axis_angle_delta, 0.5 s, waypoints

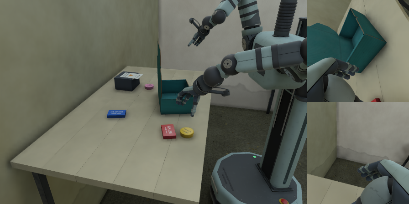R 384 -357 221, 55 -26 -80, -50 -86 -7, 81, tips 13 -10 103, 18 89 104, 3 90 105, -11 90 102. L 505 221 88, 30 5 -95, -29 96 -3, 81, tips 13 9 104, 18 -86 105, 3 -88 105, -11 -88 102. Base. Camera 657 1011 525, -2 -89 -45, -100 3 -2

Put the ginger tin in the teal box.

right position: 0.0 0.1 0.0
left position: 0.0 5.8 -4.0; rotation: 0.23 -0.40 -0.89 3.9; thumb: 0.0 0.0 0.1; index: 0.0 -0.2 0.0; middle: 0.0 0.0 0.0; ring: 0.0 0.0 0.0
